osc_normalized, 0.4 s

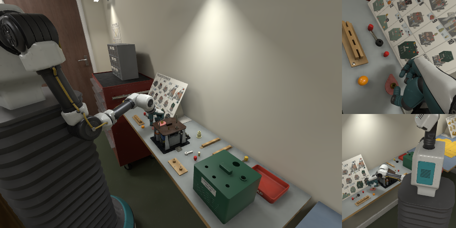R 468 -250 830, 0 0 -100, 100 8 0, 13, tips 18 27 107, 18 67 108, 6 43 74, -10 40 66, -22 40 59. Base. Camera -242 -775 1333, 78 44 -44, 48 -87 -3

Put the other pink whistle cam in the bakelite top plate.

[-0.013, -0.011, -0.091, 0.000, 0.000, 0.000, 0.73, 0.000, 0.000, 0.000, 0.000, 0.000, 0.000, 0.000, 0.000, 0.000, 0.000, 0.000, 0.000, 0.000, 0.000, 0.000, 0.000, 0.000, 0.000]
